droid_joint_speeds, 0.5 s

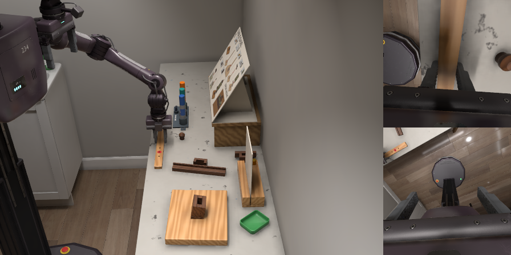R joints 168 15 -111 108 -62 72 -172, 307 -2 626, 0 0 -100, 0 -100 0, 110. L joints 9 59 -32 71 -60 -23 6, 368 475 14, -1 0 -100, 94 34 -1, 31. Torso joints 914. Base. Camera 1103 -1014 1161, -30 78 -55, 94 34 -4

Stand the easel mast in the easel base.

[0.00, 0.01, 0.00, 0.01, 0.00, 0.00, 0.00, 0.00, -0.05, 0.11, 0.06, 0.20, -0.08, -0.01, 0.15, 1.00, 0.000, 0.000, 0.000, 0.000]
